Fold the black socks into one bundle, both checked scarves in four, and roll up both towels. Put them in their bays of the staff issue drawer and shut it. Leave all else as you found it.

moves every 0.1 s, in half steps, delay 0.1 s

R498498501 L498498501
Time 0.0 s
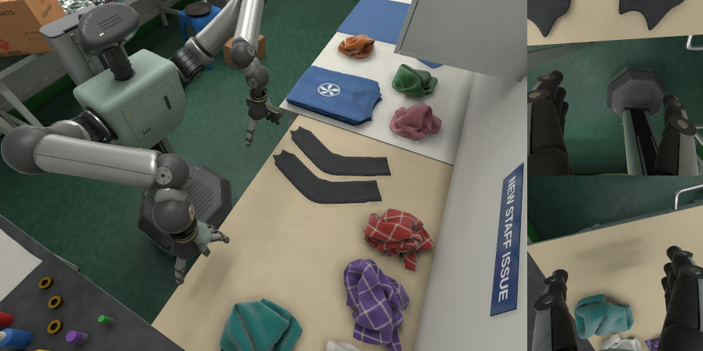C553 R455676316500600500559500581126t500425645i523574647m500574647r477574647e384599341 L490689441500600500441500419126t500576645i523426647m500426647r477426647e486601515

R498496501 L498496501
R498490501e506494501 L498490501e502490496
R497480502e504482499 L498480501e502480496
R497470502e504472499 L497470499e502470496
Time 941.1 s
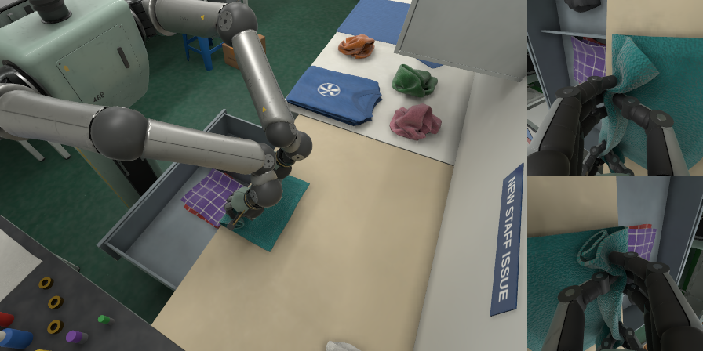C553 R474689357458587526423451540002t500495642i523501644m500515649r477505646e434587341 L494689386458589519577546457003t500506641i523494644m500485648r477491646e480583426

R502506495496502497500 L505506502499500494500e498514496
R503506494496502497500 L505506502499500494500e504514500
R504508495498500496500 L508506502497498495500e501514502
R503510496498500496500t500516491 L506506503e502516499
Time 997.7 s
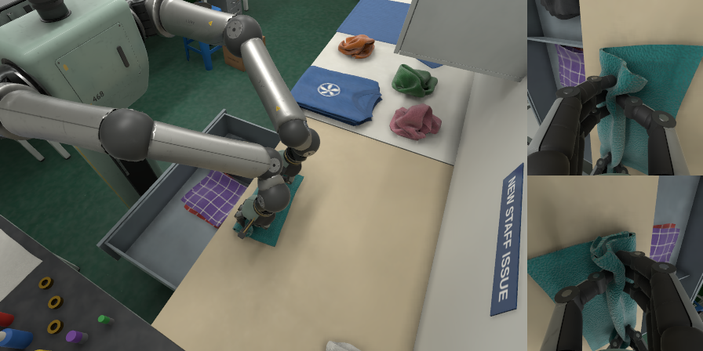C553 R485692350468593520418462542007t500490643i523509646m500515648r477509646e435591343 L503692388465592516581538455008t500510643i523492646m500484648r477491646e483591429

R501496497497502495500t500499500i500501500m500495498r500501500 L503498501496498493500t500502501i500497500m500505498r500499500
R501498497497500495500t500494501i500505500m500499498r500505500 L503498501497500495500t500506502i500494501m500501499r500495500
R503498496497500495500t500496501i500503500m500498498r500503500 L502500499498500496500t500505502m500502499r500496500
R501498497498500496500t500494501i500506500m500501499r500506500 L501500497498500496500t500507501i500493500m500499498r500494500
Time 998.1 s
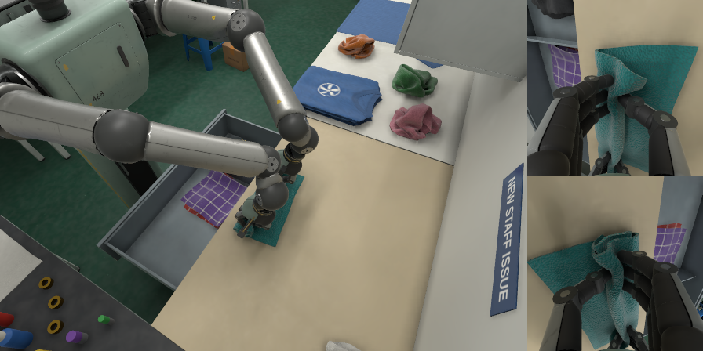C553 R486692350472594518417467544011t500486644i523512646m500515647r477513647e434590341 L504692388469594514583534455012t500514644i523488646m500484648r477487647e484590433

R501498497498500496500i500503500m500500499r500503500 L502500499498500496500t500504501i500497500m500501499r500497500
R502498499t500493500i500504500m500503499r500504500 L502498499498500496500t500507501i500496500m500497499r500496500
R502498499498500496500t500496500i500501500r500501500 L502498499498500496500t500503500i500498500m500498499r500499500
R502498499t500497500i500503500m500504500r500503500 L504498498498500496500t500503500i500496500m500496499r500497500
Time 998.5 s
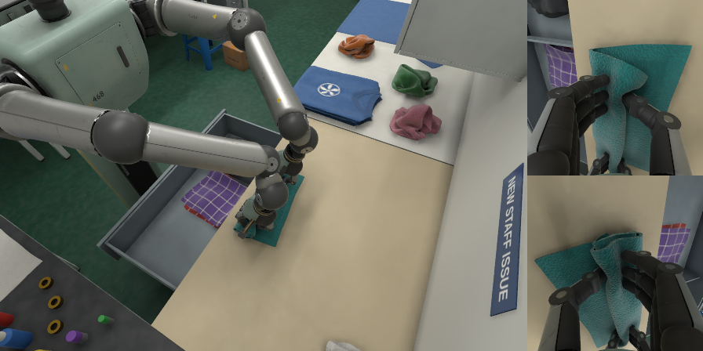C553 R487692349474595517416469544019t500480645i523517646m500517646r477517647e434589340 L505692387471595512583531455019t500520645i523483647m500483646r477483646e485589433

R501498497498500496500t500499500 L502498499498500496500t500500499i500498500m500498500r500498500
R499500498496500493500t500499500i500503500m500503501r500503500 L502498499496500493500t500502500i500497500m500497501r500497500
R499496498494500489500t500499500e492500472 L500498500494500489500m500499501
R499494498493500488500t500498500i500503500m500502500r500503500 L500496500493500488500t500503500i500498500m500498500r500498500
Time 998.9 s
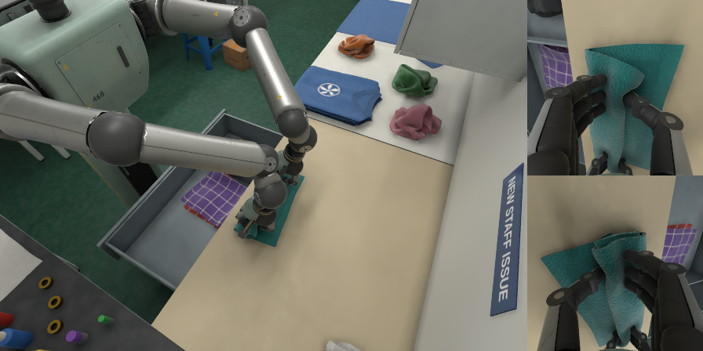C553 R488692348478596515415474545024t500478645i523519646m500520646r477520647e433588338 L507692386475596510585527454024t500521645i523480647m500480646r477480647e486589435

R499496498493500488500i500502500m500501500r500502500 L500496500493500488500t500502500m500499500
R502496499494500489500t500498500i500503500m500502500r500502500 L500496500493500488500t500502500i500498500m500498500r500498500
R502496499494500489500i500501500 L500498500494500489500
R502494499494502489500t500498500i500502500m500503500r500502500 L502496499494500489500t500502500i500497500m500497500r500497500
